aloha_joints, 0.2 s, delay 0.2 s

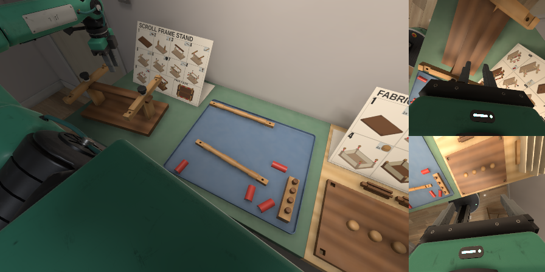R joints 116 65 -93 118 -70 103 -125, 462 -319 388, 0 0 -100, 0 -100 0, 110. L joints 24 98 -30 84 -82 84 -65, 432 732 231, 1 0 -100, 82 57 0, 29. Torso joints 667. Base. Head 37 53. Camera 113 46 650, 48 36 -80, 60 -80 0
[0.412, 1.703, -0.524, 1.462, -1.435, 1.469, -1.142, 0.26, 2.033, 1.134, -1.631, 2.064, -1.224, 1.792, -2.178, 1.00, 0.667, 0.000, 0.000, 0.000, 0.639, 0.921]

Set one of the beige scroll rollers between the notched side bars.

[0.533, 1.460, -0.422, 1.582, -1.658, 1.675, -0.983, 0.26, 2.033, 1.135, -1.630, 2.065, -1.224, 1.792, -2.179, 1.00, 0.667, 0.000, 0.000, 0.000, 0.636, 0.921]
